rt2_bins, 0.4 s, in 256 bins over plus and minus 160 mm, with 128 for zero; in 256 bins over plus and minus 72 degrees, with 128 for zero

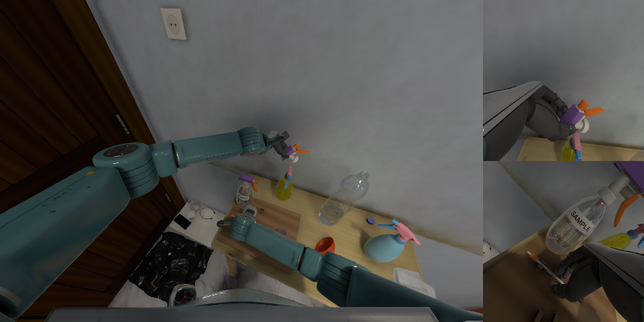R 414 -30 31, 0 0 -100, 92 -38 0, 20, tips 15 29 124, 24 64 125, 7 64 125. L 550 -166 333, 0 -69 -72, -100 0 1, 17, tips 14 -28 125, 20 -60 125, 5 -60 126. Base. Head 0 46. Camera 104 0 743, 70 0 -72, 0 -100 0

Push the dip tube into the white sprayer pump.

0 128 128 128 128 128 128 228 128 131 128 128 125 128 128 123 128 128 128 128 128 128 128 249 128 128 128 128 128 128 128 128 128 128 128 128 128 128
